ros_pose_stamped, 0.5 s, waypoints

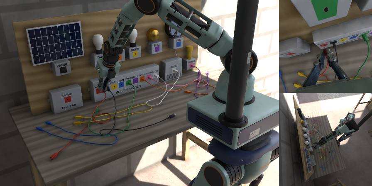R 641 227 97, 52 -1 -85, -2 -100 0, 11. Base. Camera -566 803 684, 75 -50 -43, -56 -83 -3
pose: {position: {x: 0.6412, y: 0.2268, z: 0.0972}, orientation: {x: 0.963, y: -0.010, z: 0.269, w: 0.002}}
gripper: {position: 0.0108}
base: {forward: 0.0000, left: 0.0000, turn_left: 0.000}

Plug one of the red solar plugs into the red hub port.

pose: {position: {x: 0.6497, y: 0.2275, z: 0.0810}, orientation: {x: 0.963, y: -0.010, z: 0.269, w: 0.000}}
gripper: {position: 0.0000}
